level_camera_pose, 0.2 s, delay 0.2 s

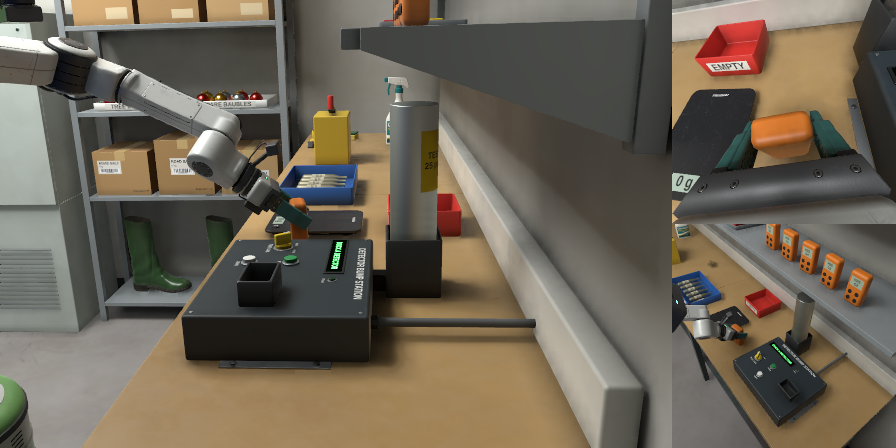R -80 359 1248, 79 61 10, 13 0 -99, 71. Camera 434, -1 29 96, 100 3 0
R480590562579561510513500401071

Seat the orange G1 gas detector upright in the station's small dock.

R481590562578561510513500401058
